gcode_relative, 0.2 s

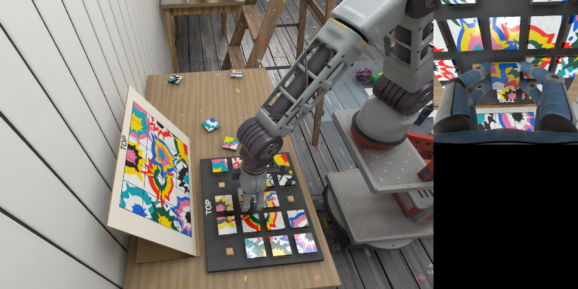R 779 208 67, 1 0 -100, 0 100 0, 45, tips 19 -31 146, 18 30 146, -18 30 146, -18 -31 146. Camera 896 555 746, -5 -62 -78, -100 9 -1

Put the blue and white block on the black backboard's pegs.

G91 G1 X0.0 Y0.0 Z-7.6 A0.0 B0.0 C0.0 S30.6
